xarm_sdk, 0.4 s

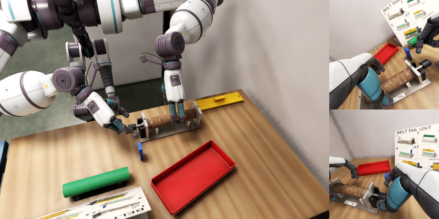R 690 178 100, -4 64 -76, 100 6 0, 36, tips 21 19 153, 21 97 155, 9 54 93. L 678 355 106, 1 0 -100, -100 -5 -1, 88, tips 21 -3 154, 30 -112 155, 6 -112 155. Base. Camera 1180 175 717, -63 19 -75, 25 97 3
right.set_servo_cartesian([689.9, 178.4, 100.1, 179.8, -40.2, 93.7])
right.set_gripper_position(259)
right.move_thumb(21.2, 18.8, 153.1)
right.move_index(21.1, 96.7, 155.0)
right.move_middle(8.6, 54.3, 92.6)
left.set_servo_cartesian([678.3, 354.9, 105.7, -179.5, 0.0, -86.9])
left.set_gripper_position(629)
left.move_thumb(20.9, -3.4, 153.5)
left.move_index(30.3, -112.0, 155.1)
left.move_middle(6.0, -111.8, 154.7)
base.move(0.0, 0.0, 0.0)

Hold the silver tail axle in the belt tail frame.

right.set_servo_cartesian([689.6, 176.7, 93.2, 179.9, -40.3, 93.7])
right.set_gripper_position(210)
right.move_thumb(21.2, 24.3, 153.1)
right.move_index(21.6, 90.2, 155.0)
right.move_middle(8.6, 54.5, 92.4)
left.set_servo_cartesian([678.2, 355.1, 105.5, -179.5, 0.0, -86.9])
left.set_gripper_position(628)
left.move_thumb(20.9, -4.3, 153.5)
left.move_index(30.3, -111.4, 155.1)
left.move_middle(6.0, -111.3, 154.8)
base.move(0.0, -0.1, 0.0)
